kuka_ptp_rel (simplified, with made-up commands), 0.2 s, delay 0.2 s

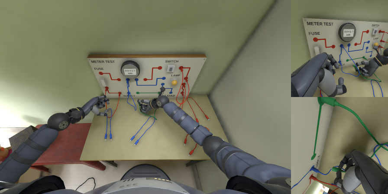R joints 29 14 -46 80 50 -52 138, 567 56 68, 33 93 -18, 7 -21 -97, 1, tips 18 34 106, 18 56 109, 6 44 65, -10 42 58, -21 41 52. L joints -15 51 -4 124 60 -31 30, 450 202 192, 19 -67 -72, -97 0 -26, 17, tips 17 -24 107, 17 -69 108, 6 -43 74, -10 -40 66, -21 -39 60. Torso joints 750. Base. Head 0 52. Camera 126 0 694, 62 0 -78, 0 -100 0

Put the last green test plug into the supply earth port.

R: PTP_REL {A1 0.91, A2 -2.42, A3 1.28, A4 -4.72, A5 1.30, A6 3.62, A7 2.79}
R: GRIP(0.0)
L: PTP_REL {A1 -0.12, A2 0.03, A3 0.08, A4 0.07, A5 0.01, A6 0.05, A7 0.00}
L: GRIP(17.0)
